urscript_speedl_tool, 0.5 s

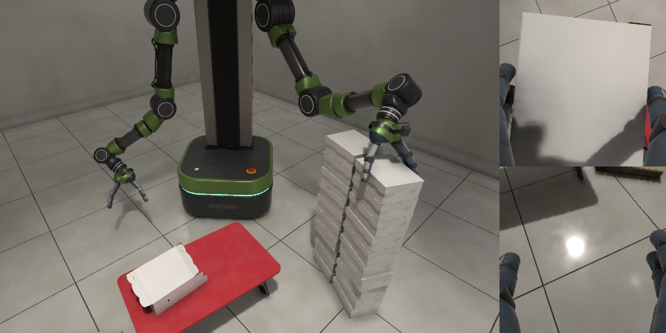R -534 855 1049, 23 63 -74, -94 -5 -34, 126, tips 0 -75 146, 12 74 147, -12 74 147. L 390 489 722, 12 87 -48, -97 0 -24, 126, tips 0 75 146, 12 -74 147, -12 -75 146. Camera 1093, 0 54 84, 100 0 0

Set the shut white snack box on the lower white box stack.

speedl(in_tool([0.000, 0.000, 0.000, 0.00, 0.00, 0.00]), a=5) # right
rq_move(0) # right
set_thumb([0.000, 0.000, 0.000]) # right
set_index([0.000, 0.000, 0.000]) # right
set_middle([0.000, 0.000, 0.000]) # right
speedl(in_tool([0.045, 0.000, -0.123, 0.00, 0.00, 0.00]), a=5) # left
rq_move(0) # left
set_thumb([0.000, 0.000, 0.000]) # left
set_index([0.000, 0.000, 0.000]) # left
set_middle([0.000, 0.000, 0.000]) # left
